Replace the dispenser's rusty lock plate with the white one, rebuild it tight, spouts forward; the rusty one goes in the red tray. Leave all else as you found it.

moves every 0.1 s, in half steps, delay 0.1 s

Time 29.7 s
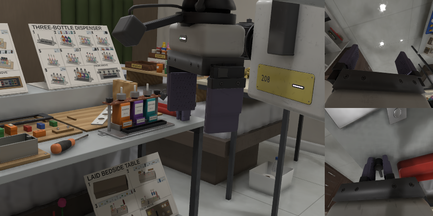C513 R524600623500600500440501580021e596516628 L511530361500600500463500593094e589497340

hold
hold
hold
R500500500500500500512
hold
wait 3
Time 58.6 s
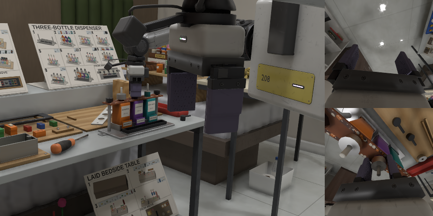C513 R476570591500600500503500600040e545503631 L511530361500600500463500593094e589497340

R500500500500608500460
R500500500500570500500
R500500500500528500500
hold
hold
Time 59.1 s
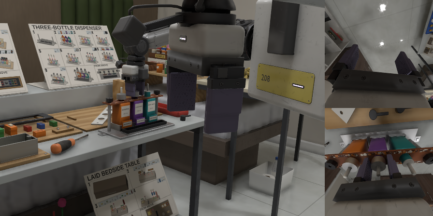C513 R476570591500600500561500579040e545504631 L511530361500600500463500593094e589497340

hold
hold
hold
hold
hold
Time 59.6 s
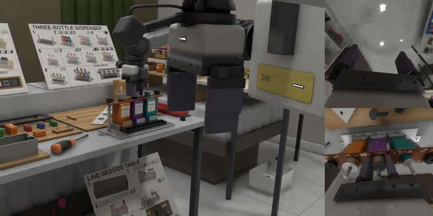C513 R476570591500600500561500580033e545504631 L511530361500600500463500593094e589497340

R500500500500492500500
R500500500500454500500
R500500500500412500500
R500500500500390500500
R500500500500384500500e502504501
R500500500500384500500
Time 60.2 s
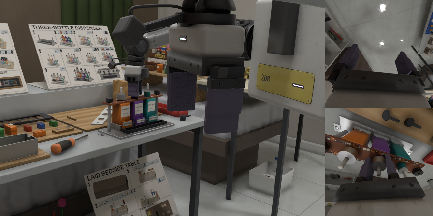C513 R476570591500600500503500600033e545504631 L511530361500600500463500593094e589497340

R500500500500382500500
R500500500500382500500
R500500500500384500500
R501500498500384500500e502504501
R501500498498384499500
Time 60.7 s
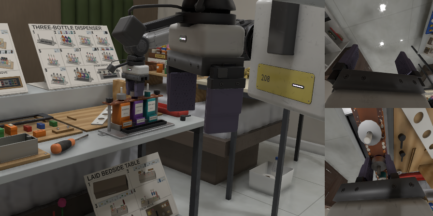C513 R476570591500600500420500561033e545503630 L511530361500600500463500593094e589497340

R501500498498382499500
R501500498498384499500
R503500499500384500500e500504500
R503500499500384500500
R500500500500382500500
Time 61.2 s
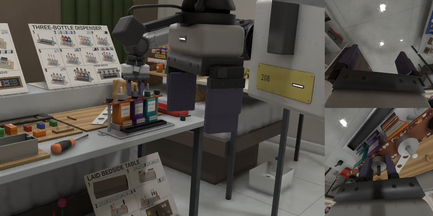C513 R476569591500600500412500452033e545504631 L511530361500600500463500593094e589496340

R500500500499384497500
R500500500501384498500
R502500501500384500500e503502499
R502500501500382500500
R502500501500390500510
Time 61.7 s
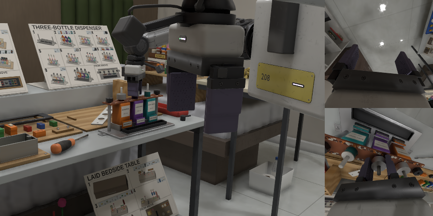C513 R476569591500600500498500400033e545504631 L511530361500600500463500593094e589498340

R502500501500430500507
R502500501501472498500
hold
hold
hold
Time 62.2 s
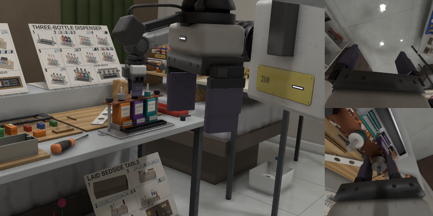C513 R476569591500600500539500408040e545503630 L511530361500600500463500593094e589497340

hold
hold
R500500500500546500500
R500500500500594500500e503504502
R500500500500616500500
R498500499500616500500
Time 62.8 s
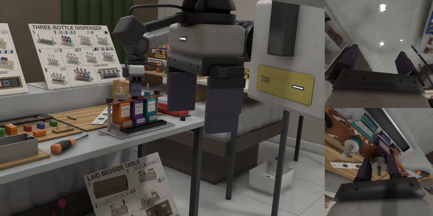C513 R476569591500600500497500400040e545504631 L511530361500600500463500593094e589497340

R500500500500616500500
R500500500500616500500e502502501
R500500500500616500500
R498500499500616500500
R500500500501616498500
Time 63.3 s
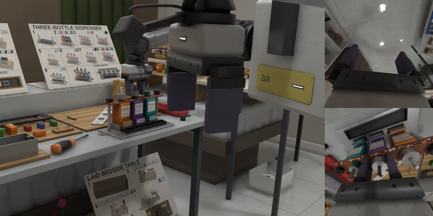C513 R476569591500600500412500452040e545503631 L511530361500600500463500593094e589497340

R500500500501616498500e497504501
R500500500500616500500
R500500500500618500500
R502502501500616500500
R500498500500616500500e504504500
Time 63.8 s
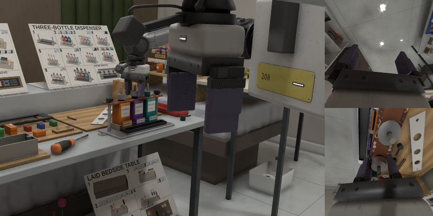C513 R476569591500600500410500543040e545503631 L511530361500600500463500593094e589496340

R500498500500616500500
R500500500501616498500
R500498500500616500500
R498502499500616500500
R500500500500618500500e502504501
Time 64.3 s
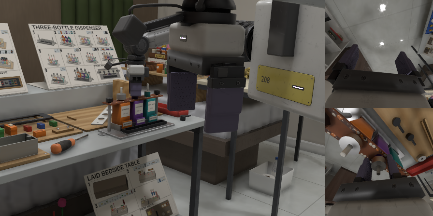C513 R476569591500600500502500600040e545503630 L511530361500600500463500593094e589497340

R500500500500610500460
R500500500500570500500
hold
R500500500500504500500
hold
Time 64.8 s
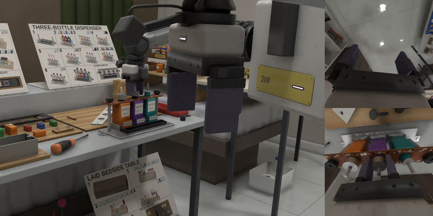C513 R476569591500600500561500579034e545504631 L511530361500600500463500593094e589497340

hold
R500500500500492500500
R500498500500452500500
R500498500500410500500
R500498500500388500500
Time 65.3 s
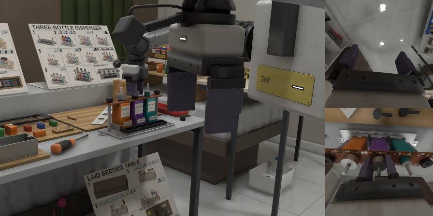C513 R476569591500600500533500595033e545503630 L511530361500600500463500593094e589497340

R500496500500382500500e503502502
R500496500500382500500
R500494500500382500500
R500494500498382499500
R500494500498380499500e502504501
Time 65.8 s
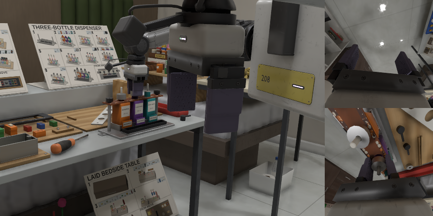C513 R476569591500600500434500575033e545503631 L511530361500600500463500593094e589497340

R500494500500382500500
R500494500500382500500
R500494500500382500500
R500494500500382500500e500506500
R500494500500382500500
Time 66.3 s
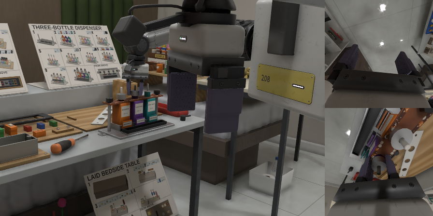C513 R476569591500600500402500478033e545504631 L511530361500600500463500593094e589497340

R500494500500382500500
R500494500501382498500
R500494500500382500500
R500494500498382499500
R502498501501390498500e502504501
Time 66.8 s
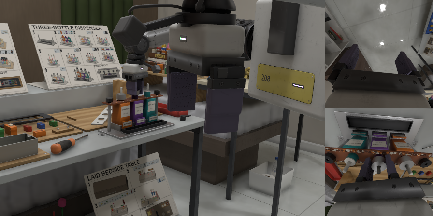C513 R476568591500600500472500404033e545503631 L511530361500600500463500593094e589497340

R500502500500430500500
R500502500500472500500
hold
hold
R500490500
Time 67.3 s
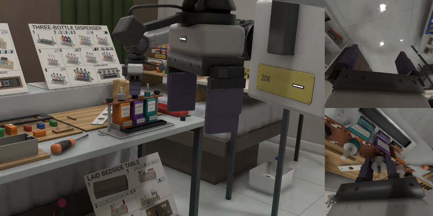C513 R476568591500600500503500400033e545504631 L511530361500600500463500593094e589497340

R500474500500504500500
R500446500500528500500
R500424500500556500500
R501424503500584500500
R501442510500604500500e511498502
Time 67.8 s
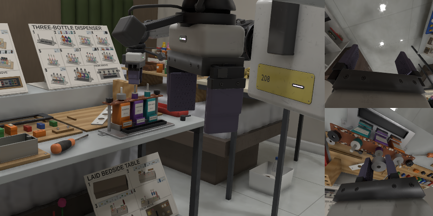C513 R476554591500600500467500406033e547502631 L511530361500600500463500593094e589497340

R507468530500612500500e518498502
R512490552500612500500
R517508582501612498500
R521524603501612498500
R523556614500612500500e548486502
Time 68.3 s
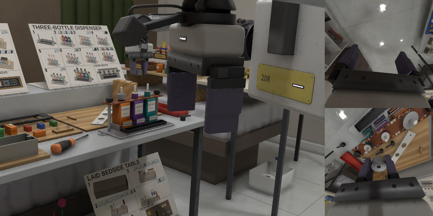C513 R479552607501600500402501478033e557499632 L511530361500600500463500593094e589497340

R524586612500612500500e537494502
R523606599502610501500e516500501
R518614584502604501500e497506501
R512618557502574501500e480518502
R506614532502540501500
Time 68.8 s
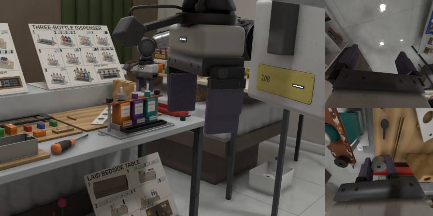C513 R484576630500600499420501560033e561499632 L511530361500600500463500593094e589497340

R501602510502516501500
R502586501
R501556498
R500530500
R500512500
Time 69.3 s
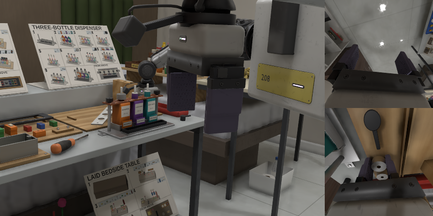C513 R485597632500600500427500569033e552504632 L511530361500600500463500593094e589497340

R498504499
hold
hold
R500502500500500500510
R500502500500500500509
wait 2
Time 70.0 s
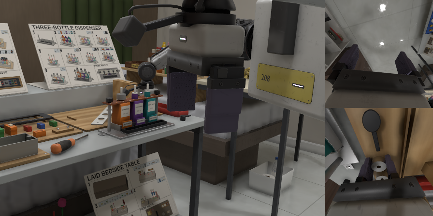C513 R485598632500600500427500569037e551504632 L511530361500600500463500593094e589497340

hold
hold
R500494500500506500500
R500484500500514500500
R501460498500540500500
R498428496500576500500
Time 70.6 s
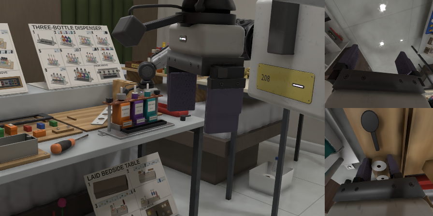C513 R485596632500600500433500574042e553503632 L511530361500600500463500593094e589497340

R492400486500602500503e535476501
R485386467500612500500e531482500
R478386444498612499500
R471392423498608499500
R465406409500606500500
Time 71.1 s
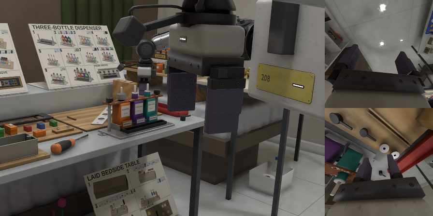C513 R482570624500600500518500598045e558498632 L511530361500600500463500593094e589497340

R462432403500602500500
R463458401500600500500e450518497
R464480399498600499500e439528495
R463492401498600499500
R463500404500602500500
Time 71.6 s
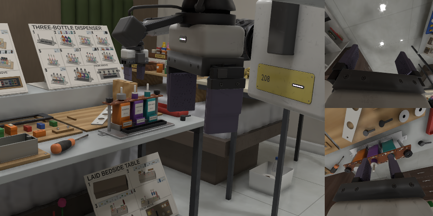C513 R473556602500600500585500553045e549500631 L511530361500600500463500593094e589497340

R465502409500604500500
R472504424499584502500
R482510446500552500500
R489530469500524500500
R494558487
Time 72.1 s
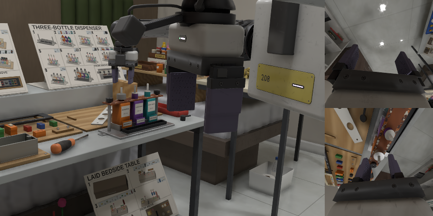C513 R465558580501600500598500478045e531508627 L511530361500600500463500593094e589497340

R499564497
R502550501
R500530500
R500516500500500500460
R500506500500500500460
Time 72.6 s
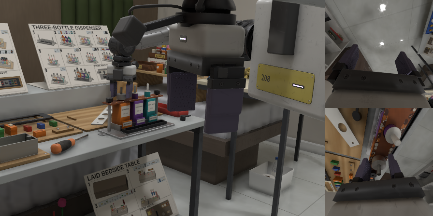C513 R465570579501600500597500477045e529509626 L511530361500600500463500593094e589497340

R500500500500500500460
hold
hold
R500500500500500500464
hold
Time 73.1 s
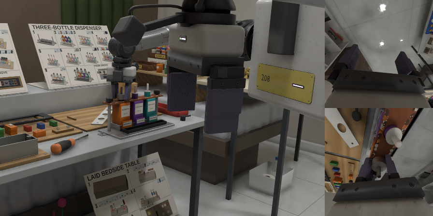C513 R465570579501600500597499477034e529509626 L511530361500600500463500593094e589497340

hold
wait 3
R500500500500454500500
R500500500500408500500
R500500500500386500500
R500500500498384499500
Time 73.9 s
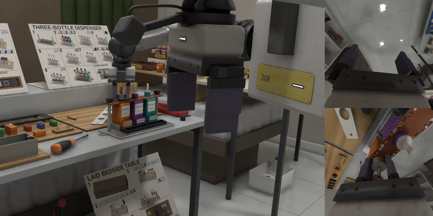C513 R465570579500600500596500529033e530509626 L511530361500600500463500593094e589497340

R501500498498384499500
R501500498500384500500
R501500498500384500500
R501500498498382499500
R503500499498384499500
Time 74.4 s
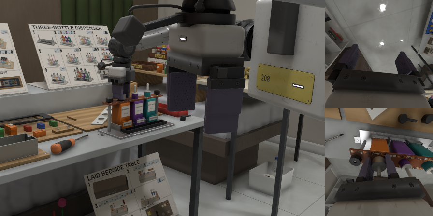C513 R465570579500600500523500597033e529509626 L511530361500600500463500593094e589497340

R503500499498384499500e499506502
R503500499500384500500
R503500499501382498500
R502500501501384498500
R502500501499384497500
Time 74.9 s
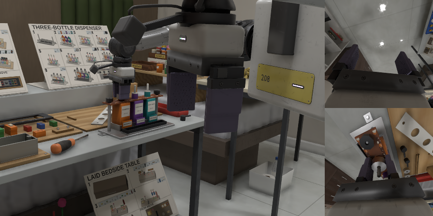C513 R465570579500600500427500569033e530509626 L511530361500600500463500593094e589497340

R502500501498384499500
R502500501500382500500
R502500501501382498500
R502500501501384498500
R502500501501384498500
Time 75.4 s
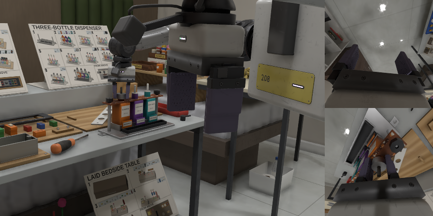C513 R465570579500600500402500481033e530509626 L511530361500600500463500593094e589497340

R502500501500384500500
R501500503500384500500
R501500503500384500500
R501500503500384500500e499506502
R500500500500382500500
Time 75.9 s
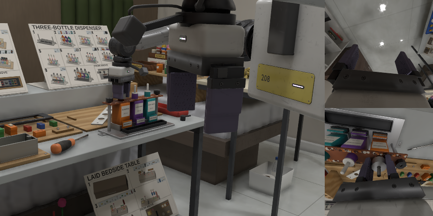C513 R465570579500600499476499403033e530509626 L511530361500600500463500593094e589497340

R500500500502382501500
R500500500502390501510
R500500500500430500507
hold
hold
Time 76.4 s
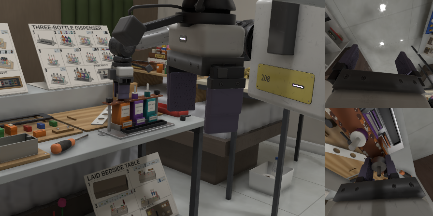C513 R465570579500600500548500412033e530509626 L511530361500600500463500593094e589497340

hold
hold
R500500500500508500500
R500500500500546500500
R500500500500588500500
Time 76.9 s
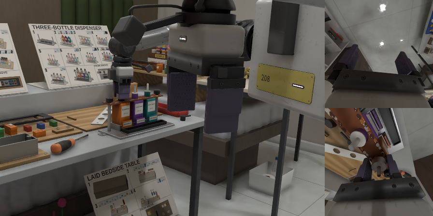C513 R465570579500600500536500407040e530509626 L511530361500600500463500593094e589497340

R500500500500612500500
R500500500501616498500
R500500500501616498500
R500500500500616500500
R500500500500616500500
